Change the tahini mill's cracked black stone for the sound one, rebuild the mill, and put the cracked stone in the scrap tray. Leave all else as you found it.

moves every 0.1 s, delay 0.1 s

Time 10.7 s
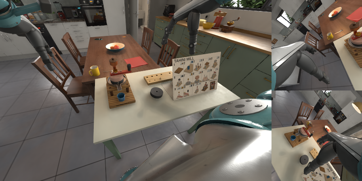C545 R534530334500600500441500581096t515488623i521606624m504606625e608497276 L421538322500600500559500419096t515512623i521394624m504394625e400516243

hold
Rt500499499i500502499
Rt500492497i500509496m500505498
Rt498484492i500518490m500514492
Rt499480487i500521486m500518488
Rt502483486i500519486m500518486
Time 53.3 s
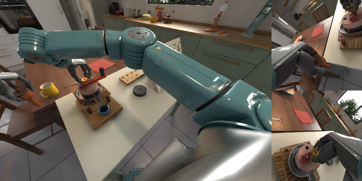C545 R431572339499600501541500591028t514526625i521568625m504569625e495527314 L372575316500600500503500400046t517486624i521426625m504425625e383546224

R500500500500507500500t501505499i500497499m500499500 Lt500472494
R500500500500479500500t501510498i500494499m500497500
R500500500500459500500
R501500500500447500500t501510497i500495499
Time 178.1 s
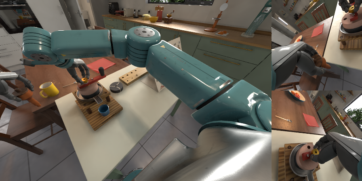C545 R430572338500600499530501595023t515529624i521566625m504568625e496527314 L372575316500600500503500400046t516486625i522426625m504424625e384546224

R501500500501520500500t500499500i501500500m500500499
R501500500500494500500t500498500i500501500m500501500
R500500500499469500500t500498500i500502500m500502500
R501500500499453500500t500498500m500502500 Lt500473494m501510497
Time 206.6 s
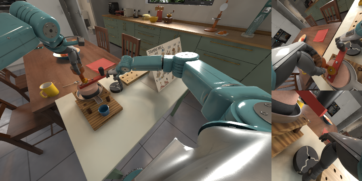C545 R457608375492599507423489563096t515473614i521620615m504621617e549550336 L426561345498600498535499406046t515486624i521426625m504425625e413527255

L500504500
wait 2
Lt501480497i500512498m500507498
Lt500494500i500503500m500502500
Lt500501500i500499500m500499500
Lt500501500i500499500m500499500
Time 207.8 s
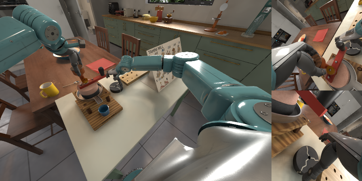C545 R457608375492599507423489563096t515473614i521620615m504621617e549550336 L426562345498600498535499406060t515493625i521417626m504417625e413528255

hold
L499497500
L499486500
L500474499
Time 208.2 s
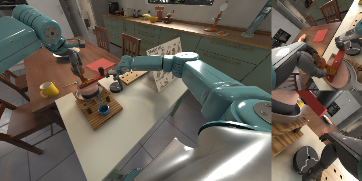C545 R457608375492599507423489563096t515473614i521620615m504621617e549550336 L426561345498600498535499406066t515494625i521413625m504413625e414527255

L501461498e509472497
L500456496501500499500e508464494
L498461494e505471492
L498473493502500498500e498483493
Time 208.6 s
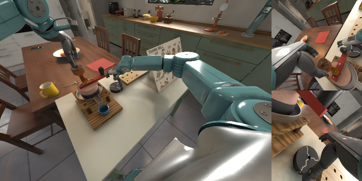C545 R457607375492599507423489563096t515473614i521620615m504621617e549550336 L426545344499600499535500407066t515494625i521413625m504413625e417515253

L499486495
hold
hold
hold
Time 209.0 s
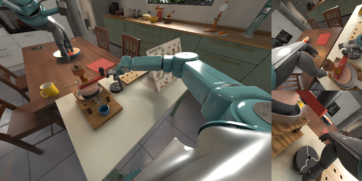C545 R457608375492599507423489563096t515473614i521620615m504621617e549551336 L426540342500600501535500406066t515494625i521413625m504413625e415514252

R500501500
R500510500
R500520500
R500524500
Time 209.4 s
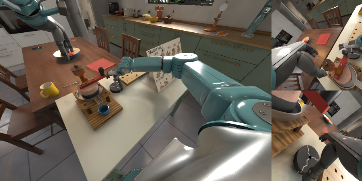C545 R457613375492599507423489563096t515473614i521620615m504621617e548552335 L426540342500600500535500407066t515494625i521413625m504413625e415514252

R499521500501500501500
R500514499
hold
hold
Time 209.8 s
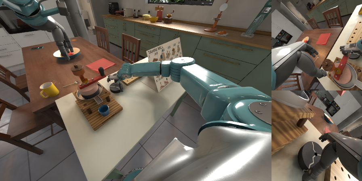C545 R457618375491599507423488563096t515473614i521620615m504621617e548556335 L426540342500600500535500406066t515494625i521413625m504413625e415514252

hold
Rt500504503i500493504m500493504
Rt500511507i500487508m500487508
Rt500511507i500487508m500487508
Rt500507504i500488506m500487505
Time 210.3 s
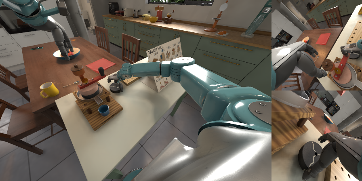C545 R457618375491599507423488563096t514479619i521609623m504609624e548556335 L426540342500600501535500406066t515494625i521413625m504413625e415514252

Rt501496497i500487504m500487502
Ri500488501m500488500
Ri500490501m500488500
Rt500497498i500489500m500488500
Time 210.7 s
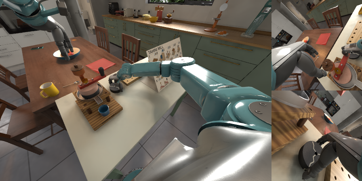C545 R457618375491599507423488563096t515474616i521594626m504594625e548556335 L426540342500600500535500406066t515494625i521413625m504413625e415514252

Rt500499499i500488500m500488500
Rt500497498i500499500m499500500
R500500500t500505502i500498501m500499500
Rt500520508i499490500m500496499
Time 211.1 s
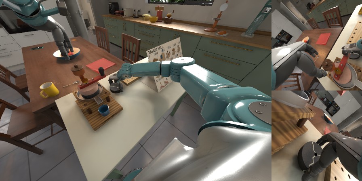C545 R457618375491599507423488563096t515474615i521590626m504590625e548556335 L426540342500600501535500406066t515494625i521413625m504413625e415514252

Rt501534511i499476499m500487499
Rt501533510i499475498m500486499
Rt502532508i499474497m500485498
Rt502532507
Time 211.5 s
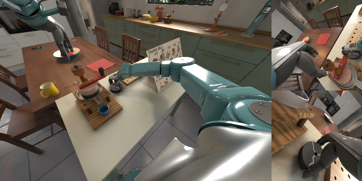C545 R457618375491599507423489563093t516482621i521590626m503590626e548555335 L426540342500600501535500406066t515494625i521413625m504413625e415514252

Rt501529505i499472497m501484497
Rt499527504i499470497m501482497
hold
R499499500t497525504
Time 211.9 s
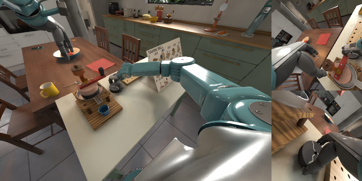C545 R457618375491599507423489563092t518484621i521591626m503591625e547555335 L426540342500600500535500406066t515494625i521413625m504413625e415514252

R501488500500501500500
R502474501500502500500t496525504
R503457504500506501500
R506446506499509500500t495524504i500469497m501482498 L500499499
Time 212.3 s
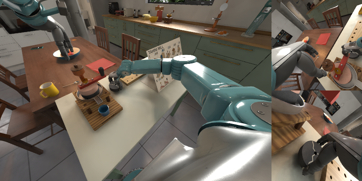C545 R458606376492599507427490567092t517484621i521591626m503591625e549551335 L426540342500600500535500406066t515494625i521413625m504413625e415514252

R507442508499511499500
R507444508498512498500
R507446507498512498500t495523504
R508446507498511499500
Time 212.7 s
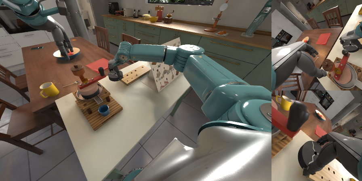C545 R462584379495600505439493579093t515484621i522591626m504592626e549541336 L426540342500600500535500406066t515494625i521413625m504413625e416513251

R508445507498511499500
R508445507498511498500
R508446507498512498500t497522504
R508446507498512499500
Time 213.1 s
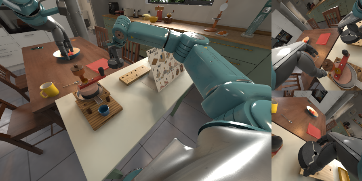C545 R465564382498600503451496587093t514484621i522591626m504592626e546531336 L426540342500600500535500406066t515494625i521413625m504413625e416514252

R508446507498511499500
R507448507498511498500t498521503i498469497
R506458505499509498500
R504469503500506499500
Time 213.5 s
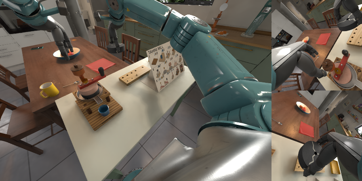C545 R468544385500600500465500594092t514484621i522591626m504592626e540520333 L426540342500600500535500406066t515494625i521413625m504413625e416514252

R503483502500503500500
hold
hold
R500498500
Rt499519503i499468497m501481498
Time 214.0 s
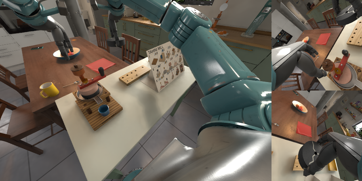C545 R469540385500600500468500595092t515484621i521591626m504592626e539518333 L426540342500600500535500406066t515494625i521413625m504413625e416514252

B500499500
B499497502
B497493504
B495490506
B494486508
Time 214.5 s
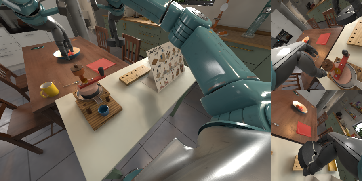C545 R469540385500600500468500595092t516484621i522591626m504592626e539518333 L426540342500600500535500406066t515494625i521413625m504413625e416513251

B493482510
B491479512
B490476514
B489472516
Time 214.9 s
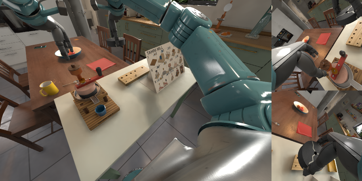C545 R469540385500600500468500595092t516484621i522591626m504592626e540518333 L426540342500600500535500406066t515494625i521413625m504413625e417513251

B487469518
B486466520
B485463522
B484460524
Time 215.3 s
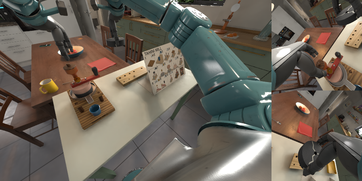C545 R469540385500600500468500595092t516484621i522591626m504592626e540518334 L426540342500600501535500406066t515494625i521413625m504413625e417514251

B483457525
B482454526
B481452528
Rt498520503m501482499 B480449530
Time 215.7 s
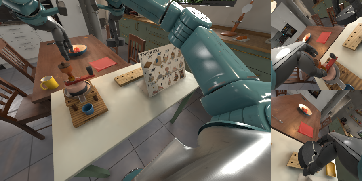C545 R469540385500600500468500595092t516484621i522591626m504592626e540518334 L426540342500600501535500406066t515494625i521413625m504413625e418514251

B479447531
B478445532
B477442533
B476440534
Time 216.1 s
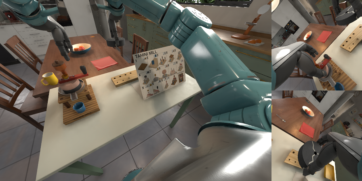C545 R469540385500600500468500595092t516484621i522591626m505592627e541518334 L426540342500600501535500406066t515494625i521413625m504413625e418514251

B476439536
B476437537
B475435537
B474434538
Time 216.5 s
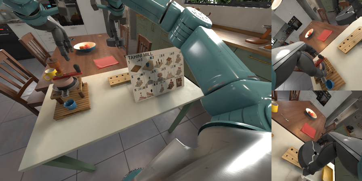C545 R469540385500600500468500595092t516484621i522591626m505592627e539518333 L426540342500600501535500406066t515494625i521413625m504413625e416514252

B474434538
B474433539
B474432540
B474431540
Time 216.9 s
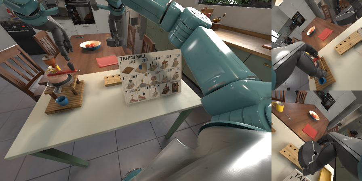C545 R469540385500600500468500595092t516484621i522591626m505592627e541518334 L426540342500600501535500406066t515494625i521413625m504413625e419514251

B473430540
B473430540
B473431540
B474431540
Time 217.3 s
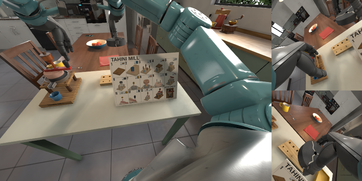C545 R469540385500600500468500595092t516484621i522591626m505592627e541518334 L426540342500600501535500406066t515494625i521413625m504413625e419514251

B474431540
B474432539
B473433539
B474433539
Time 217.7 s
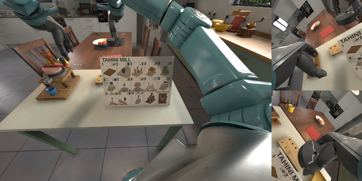C545 R469540385500600500468500595092t516484621i522591626m505592627e539518333 L426540342500600501535500406066t515494625i521413625m504413625e415514251

B475434538
B475436537
B475438536
B476439535
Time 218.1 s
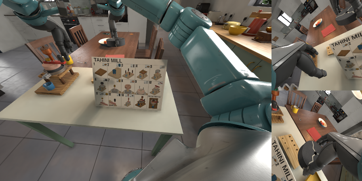C545 R469540385500600500468500595092t516484621i522591626m505592627e539518333 L426540342500600501535500406066t515494625i521413625m504413625e415514251

B477441534
B478443533
B479445532
B479447531
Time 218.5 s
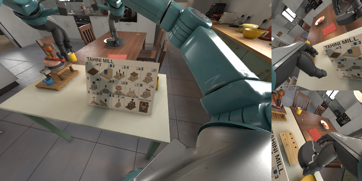C545 R469540385500600500468500595092t516484621i522591626m505592627e540518334 L426540342500600501535500406066t515494625i521413625m504413625e418514251

B480450529
B481453527
B482455526
B483458525
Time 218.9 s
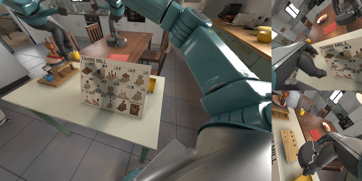C545 R469540385500600500468500595092t516484621i522591626m505592627e540518334 L426540342500600501535500406066t515494625i521413625m504413625e417514251

B484461523
B485464521
B486467519
B488470517
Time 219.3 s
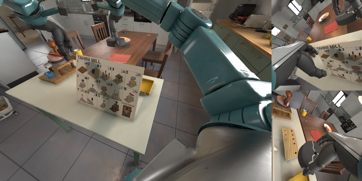C545 R469540385500600500468500595092t516484621i522591626m505592627e539518333 L426540342500600500535500406066t515494625i521413625m504413625e415514251

B489473516
B491476514
B492480512
B493484509
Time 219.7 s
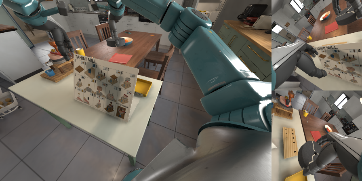C545 R469540385499600500468500595092t516484621i522591626m505592627e538518333 L426540342500600500535500407066t515494625i521413625m504413625e415514251

B494487507
B496491506
B498494504
hold
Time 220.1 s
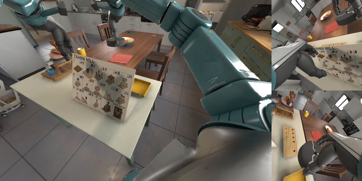C545 R468540385499600500468499595092t516484621i522591626m505592627e539518333 L426540342500600500535500407066t515494625i521413625m504413625e415514252

hold
hold
R511498508500497500500
R523499517501495501500
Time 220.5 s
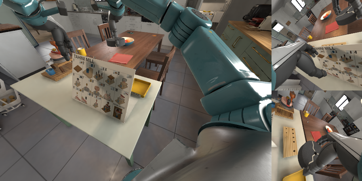C545 R469540386500600500467499594092t516484621i522591626m505592627e540518333 L426540342500600500535500406066t515494625i521413625m504413625e416514252

R534507522501492501500
R537516519502489501500
R531531505502488501500
R523543491502489501500
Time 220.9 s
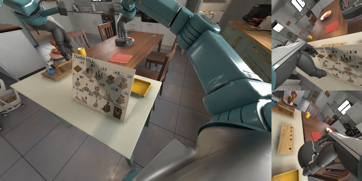C545 R484548394498600503453496588092t517484621i522591626m505592627e555525335 L426540342500600500535500406066t515494625i521413625m504413625e415514251

R517548482501489501500
R516548481501490501500
R516548481501490501500
R516549481501490501500
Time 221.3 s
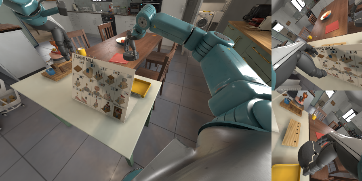C545 R491569386496600505440493580092t517484621i522591626m505592627e572536332 L426540342500600500535500406066t515494625i521413625m504413625e415514252

R516549481501490501500
R516549481501490501500
R516548481501490501500
R515546482501490501500
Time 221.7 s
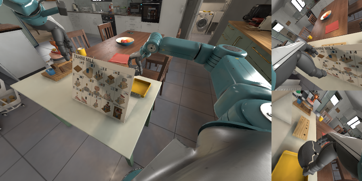C545 R496588379494600506431491571092t517484621i522591626m505592627e584544327 L426540342500600500535500406066t515494625i521413625m504413625e415514252

R513538485501492501500
R509527489500494501500
R505513494
R501503497500499500500
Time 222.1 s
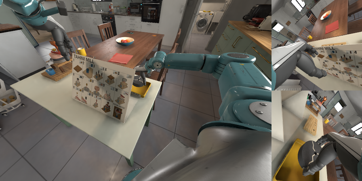C545 R501604374491599507423489563092t517484621i522591626m505592627e589546324 L426540342500600500535500406066t515494625i521413625m504413625e415514252

hold
hold
hold
R499507503500500499500
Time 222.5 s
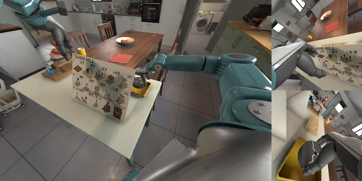C545 R501604374491599507423489563092t517484621i522591626m505592627e589547324 L426540342500600500535500407066t515494625i521413625m504413625e415514252

R497516506
R497522504e491505505
R499521502e494505503
R500517500e496504502
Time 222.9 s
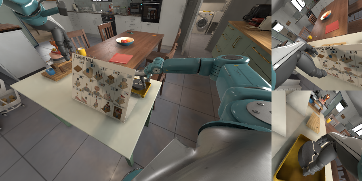C545 R500613375492599507423489563092t517484621i522591626m505592627e586549325 L426540342500600500535500406066t515494625i521413625m504413625e415514251

R501512499
R500505499
hold
hold
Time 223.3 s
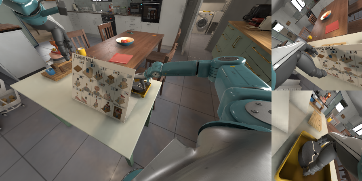C545 R501616375492599507423489563092t517484621i522591626m505592627e585550326 L426540342500600500535500406066t515494625i521413625m504413625e415513252

R500498500
hold
R500500500t499512503i499484500m500491499
R500501500t500501500i500500501m500499500
Rt500499499i500501500m500501500
Rt500498499i500501500m500501500
R500499499t499498499i500501500m500501500
R500498499t499498498i500502500m500502500
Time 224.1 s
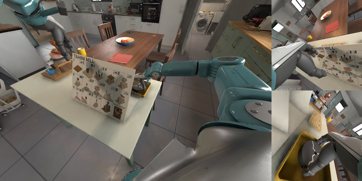C545 R500616375492599507423489563096t517481620i522594626m504594626e585550326 L426540342500600500535500406066t515494625i521413625m504413625e415513252

R500491500t499494496i500512498m500514499
R501480500t496491494i499518494m500520495
R502467499t499494496
R503456496500500499500t500499499m500508496
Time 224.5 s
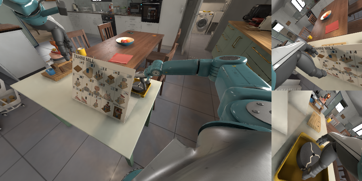C545 R501608375492599507423489563096t514473615i522610622m504612623e587547325 L426540342500600500535500406066t515494625i521413625m504413625e415513252

R506452491499500498500t502503502
R511452484497500497500t501503502
R515454479496499497500t500504502
R517456477496499496500t502504502
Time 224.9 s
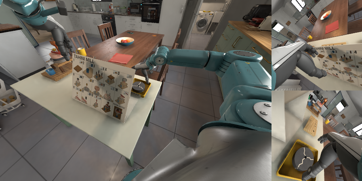C545 R505588369495600504423494563096t516477617i521613620m504613622e592542322 L426540342500600500535500406066t515494625i521413625m504413625e415513252

R515462480496500496500
R511470484497500497500t499502501
R507481490498500498500
R504492496
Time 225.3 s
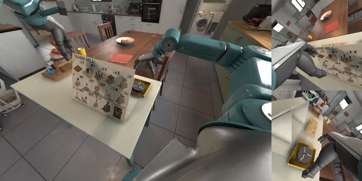C545 R510575362500600501422499563096t516480619i521613620m504613622e596539319 L426540342500600500535500406066t515494625i521413625m504413625e415513252

R501498499
hold
hold
hold
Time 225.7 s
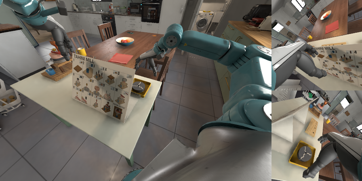C545 R511575362500600500422500563096t515480619i521613620m504613622e596539319 L426540342500600500535500406066t515494625i521413625m504413625e415513252

hold
hold
hold
hold
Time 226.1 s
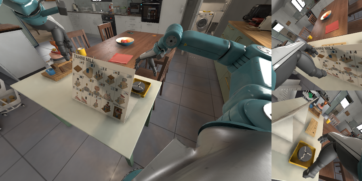C545 R511575362500600500422500563096t515480619i521613620m504613622e596539319 L426540342500600500535500406066t515494625i521413625m504413625e415513252

hold
hold
hold
hold
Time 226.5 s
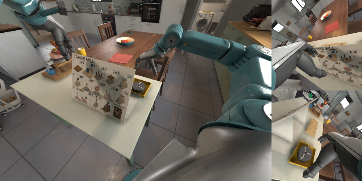C545 R511575362500600500422500563096t515480619i521613620m504613622e596539319 L426540342500600500535500406066t515494625i521413625m504413625e415513252

done
